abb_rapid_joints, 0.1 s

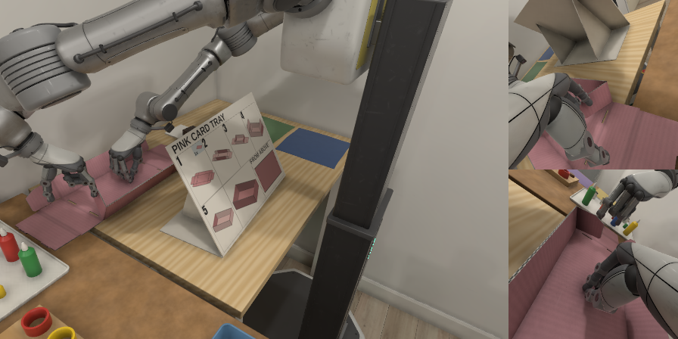R joints 62 1 -101 59 79 -17 -11, 541 216 18, 0 6 -100, 11 99 6, 0, tips 18 46 132, 26 55 135, 6 50 133, -11 55 131. L joints 43 56 -65 70 111 -78 -117, 525 408 72, 0 1 -100, 61 79 1, 56, tips 10 -1 134, 16 -99 135, 7 -47 80, -11 -44 71. Torso joints 940. Base. Camera -196 785 630, 40 -74 -54, -86 -51 7
T_ROB_R: MoveAbsJ [62.0,0.5,-101.4,58.8,79.2,-17.2,-10.7], vmax, fine, tool0;
T_ROB_R: g_MoveTo 0.0;
T_ROB_R: Set_thumb [18.1,46.5,131.6];
T_ROB_R: Set_index [25.6,55.1,135.4];
T_ROB_R: Set_middle [5.9,49.9,132.8];
T_ROB_R: Set_ring [-10.9,55.3,131.4];
T_ROB_L: MoveAbsJ [43.2,55.6,-65.3,70.1,111.1,-77.9,-117.1], vmax, fine, tool0;
T_ROB_L: g_MoveTo 56.3;
T_ROB_L: Set_thumb [10.4,-0.6,133.8];
T_ROB_L: Set_index [16.1,-99.4,135.4];
T_ROB_L: Set_middle [6.8,-46.8,79.9];
T_ROB_L: Set_ring [-11.1,-43.7,71.2];
Set_torso [940.1];
Set_base [0.0,0.0,0.0];

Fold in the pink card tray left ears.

T_ROB_R: MoveAbsJ [61.6,0.1,-101.8,58.0,79.4,-17.3,-11.1], vmax, fine, tool0;
T_ROB_R: Set_thumb [17.5,43.9,131.8];
T_ROB_R: Set_index [25.2,54.7,135.4];
T_ROB_R: Set_middle [5.8,53.9,134.5];
T_ROB_R: Set_ring [-10.9,55.9,131.4];
T_ROB_L: MoveAbsJ [41.3,55.6,-63.3,69.4,114.3,-76.6,-114.9], vmax, fine, tool0;
T_ROB_L: g_MoveTo 57.1;
T_ROB_L: Set_thumb [10.6,-0.7,133.9];
T_ROB_L: Set_index [15.3,-101.3,134.7];
T_ROB_L: Set_middle [6.8,-47.2,79.6];
T_ROB_L: Set_ring [-11.1,-43.7,71.3];
Set_base [0.1,0.1,0.0];
